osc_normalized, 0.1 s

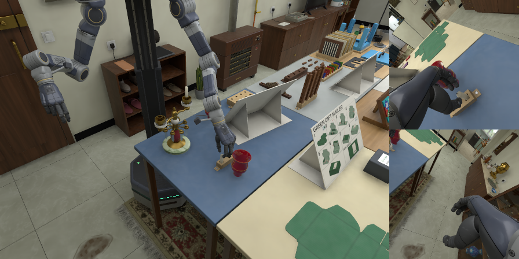R 435 -388 307, 1 1 -100, 93 38 1, 60, tips 15 9 124, 24 84 125, 6 84 125, -10 40 66, -21 39 59. L 577 274 94, 0 0 -100, -92 -38 0, 24, tips 15 -28 124, 24 -67 125, 6 -68 125, -10 -40 66, -21 -39 59. Base. Camera 1386 -26 917, -76 16 -63, 20 98 0

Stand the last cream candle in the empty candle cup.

[0.000, 0.000, 0.000, 0.000, 0.000, 0.000, -0.26, 0.000, 0.000, 0.000, 0.000, 0.000, 0.000, 0.000, 0.000, 0.000, 0.000, 0.000, 0.000, 0.000, 0.000, 0.000, 0.004, -0.002, -0.079, 0.000, 0.000, 0.000, 0.47, 0.000, 0.011, -0.001, 0.000, 0.000, 0.000, 0.000, 0.000, 0.000, 0.000, 0.000, 0.000, 0.000, 0.000, 0.010, 0.000, 0.000, 0.000]
